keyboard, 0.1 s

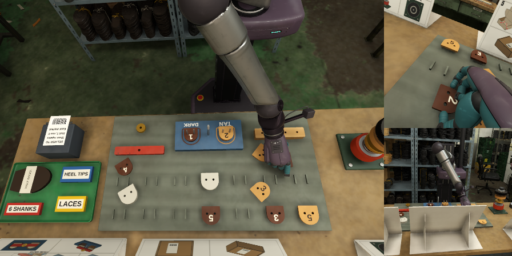R 267 772 202, 35 94 0, -1 0 -100, 32, tips 16 14 109, 16 78 109, 6 43 74, -10 40 66, -21 39 60. Base. Camera 1634, -6 92 39, 100 7 0

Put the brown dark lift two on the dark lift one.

> f1 x4 thumb 0 1 0
